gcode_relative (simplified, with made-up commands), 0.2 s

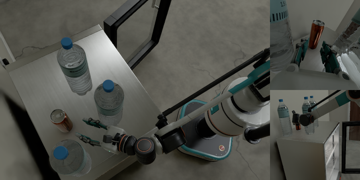R 770 470 1128, 93 -10 -34, -11 -99 0, 50. Camera 600 623 1995, 4 -39 -92, -96 -27 8

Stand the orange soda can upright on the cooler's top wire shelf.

G91 G1 X29.2 Y-5.2 Z-2.9 A0.1 B-0.1 C-0.7 S63.7
